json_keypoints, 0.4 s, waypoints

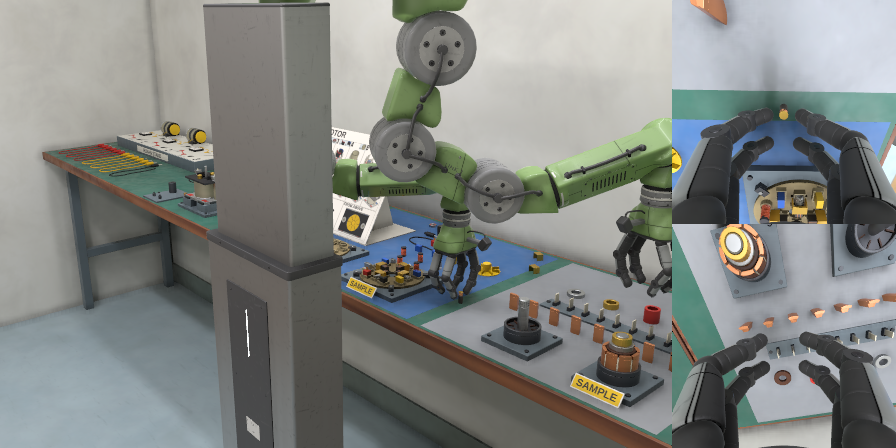R 411 -423 142, -1 1 -100, 15 99 1, 34, tips 18 -25 146, 18 25 146, -18 25 146, -18 -25 146. L 326 -36 29, 0 0 -100, -100 -1 0, 23, tips 19 19 146, 18 -20 146, -18 -19 146, -18 19 146. Base. Camera -753 -1022 641, 58 76 -30, 79 -61 -2
{"right": {"points": [411.8, -423.8, 262.2, 406.9, -449.3, 142.0, 415.1, -396.0, 142.4], "thumb": [17.9, -25.1, 146.1], "index": [18.4, 24.9, 146.5], "middle": [-18.4, 25.0, 146.4], "ring": [-18.4, -25.1, 146.5]}, "left": {"points": [326.1, -35.7, 149.2, 304.2, -36.6, 29.3, 347.3, -36.0, 29.1], "thumb": [18.6, 19.4, 146.4], "index": [18.4, -19.8, 146.4], "middle": [-18.4, -19.4, 146.4], "ring": [-18.4, 19.0, 146.1]}, "base": [0.0, 0.0, 0.000]}

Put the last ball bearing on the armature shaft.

{"right": {"points": [411.8, -423.1, 262.7, 407.2, -448.8, 142.4, 415.3, -395.2, 142.9], "thumb": [18.2, -25.1, 146.1], "index": [18.4, 25.7, 146.4], "middle": [-18.4, 24.5, 146.3], "ring": [-18.4, -23.7, 145.9]}, "left": {"points": [325.6, -35.3, 149.9, 308.5, -36.6, 29.9, 343.0, -36.4, 29.9], "thumb": [18.6, 15.1, 146.3], "index": [18.4, -14.8, 146.4], "middle": [-18.4, -14.4, 146.4], "ring": [-18.4, 15.0, 146.1]}, "base": [0.1, 0.2, 0.000]}
